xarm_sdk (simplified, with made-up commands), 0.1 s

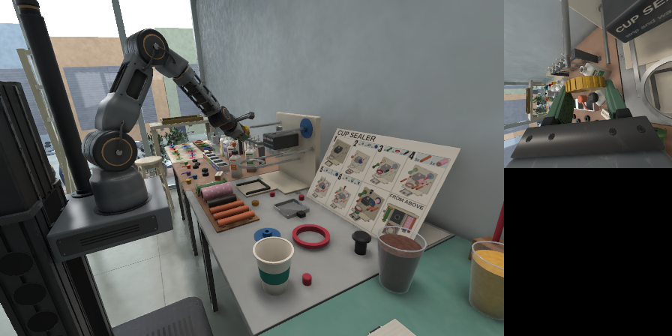R 573 259 256, 70 50 -51, 4 -74 -67, 51. Base. Camera 151 -766 452, 39 87 -32, 90 -43 -7
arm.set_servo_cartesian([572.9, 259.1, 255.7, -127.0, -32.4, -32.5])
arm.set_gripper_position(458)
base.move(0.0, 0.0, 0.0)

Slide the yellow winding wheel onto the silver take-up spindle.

arm.set_servo_cartesian([579.5, 276.8, 266.1, -126.3, -30.6, -35.8])
arm.set_gripper_position(378)
base.move(0.1, 0.0, 0.0)
